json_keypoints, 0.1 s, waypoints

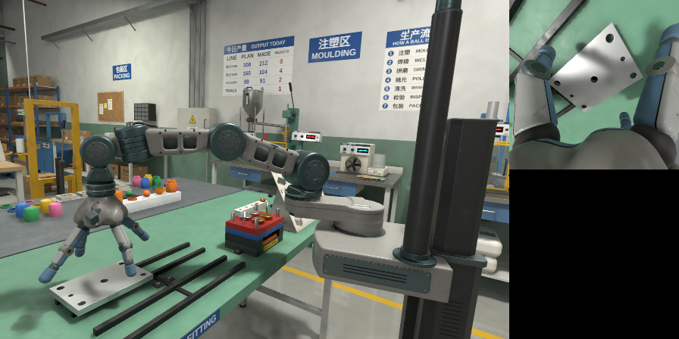R 634 375 882, 0 0 -100, 99 -14 0, 160, tips 0 -92 157, 123 0 139, 0 93 158, -123 0 138. Base. Camera 108 863 1207, 31 -94 -15, -95 -32 5
{"arm": {"points": [634.2, 375.1, 1001.7, 544.6, 388.1, 881.9, 723.2, 362.1, 881.6], "thumb": [0.0, -92.1, 157.5], "index": [123.3, 0.0, 138.9], "middle": [0.0, 92.5, 157.7], "ring": [-123.3, 0.0, 138.4]}, "base": [0.0, 0.0, 0.000]}

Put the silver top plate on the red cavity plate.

{"arm": {"points": [634.0, 374.9, 983.1, 546.1, 387.4, 863.2, 721.5, 362.5, 863.0], "thumb": [0.0, -87.1, 157.5], "index": [124.0, 0.0, 138.2], "middle": [0.0, 88.6, 157.5], "ring": [-123.6, 0.0, 138.1]}, "base": [1.0, 0.0, 0.001]}
